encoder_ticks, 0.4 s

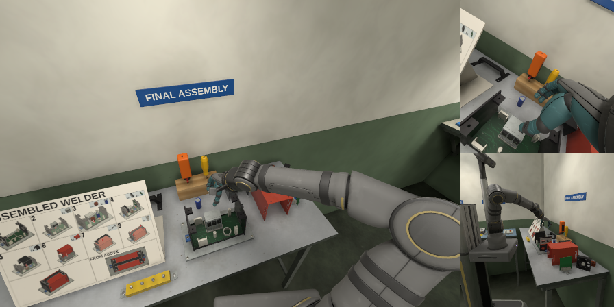R joints 70 40 102 126 -59 30 55, 427 186 201, -9 33 -94, 96 27 0, 54, tips 13 6 105, 18 73 105, 3 72 106. Torso joints 581. Base. Camera 24 153 713, 77 -5 -64, -7 -100 0
2848,2499,3210,3486,1381,2390,2678,54,13,6,105,18,73,105,3,72,106,581,0,0,2048

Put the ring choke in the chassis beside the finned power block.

2853,2503,3212,3487,1382,2391,2674,54,13,6,105,18,73,105,3,72,106,581,-1,-29,2069
